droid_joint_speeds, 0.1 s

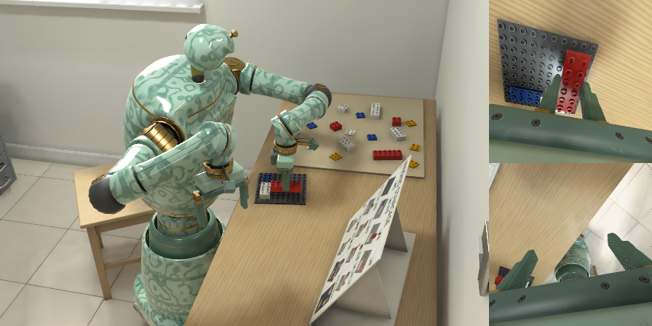R joints 152 79 -108 112 -130 148 -171, 404 -411 233, 0 0 -100, -55 -83 -1, 110. L joints 95 9 -80 107 -141 127 69, 415 -19 59, -1 1 -100, 31 -95 -1, 31. Torso joints 205. Base. Camera 971 -1417 1144, -37 74 -56, 91 42 -5

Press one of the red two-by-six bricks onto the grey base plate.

[0.00, 0.00, 0.00, 0.00, 0.00, 0.00, 0.00, 0.00, 0.00, 0.00, 0.00, 0.00, 0.00, 0.00, 0.00, 0.82, 0.000, 0.000, 0.000, 0.00]
